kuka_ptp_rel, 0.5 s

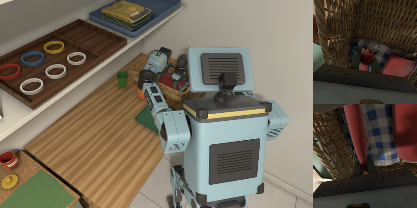R joints 121 -5 -79 59 95 -95 17, 539 95 858, -18 16 -97, 72 -65 -24, 13. L joints 130 17 -99 56 98 -101 86, 631 191 856, -17 16 -97, 72 -65 -23, 23. Torso joints 299. Base. Camera -480 488 1867, 65 -17 -74, -18 -98 7

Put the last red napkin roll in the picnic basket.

R: PTP_REL {A1 -1.52, A2 0.23, A3 -0.24, A4 0.34, A5 -0.69, A6 1.05, A7 -0.40}
R: GRIP(11.6)
L: PTP_REL {A1 -1.27, A2 0.06, A3 -0.12, A4 0.21, A5 -0.71, A6 0.79, A7 -0.02}
L: GRIP(21.9)
